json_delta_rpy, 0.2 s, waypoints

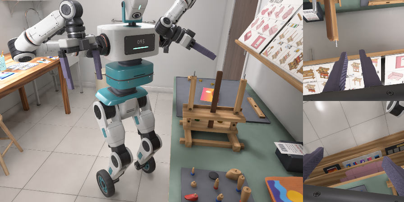R 315 -394 1078, 14 4 -99, -26 97 0, 128. L 515 129 1150, 56 68 -47, -77 64 0, 26. Base. Camera 1075 -700 1379, -68 58 -44, 64 77 3

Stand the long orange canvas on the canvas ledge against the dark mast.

{"right": {"position": {"x": -0.1, "y": 1.4, "z": 0.1}, "rotation": {"roll": -0.2, "pitch": 0.4, "yaw": -0.1}}, "left": {"position": {"x": -0.1, "y": -0.1, "z": 0.0}, "rotation": {"roll": -0.5, "pitch": 0.5, "yaw": -0.5}}, "base": {"forward": 0.0, "left": 0.0, "turn_left": 5.4}}
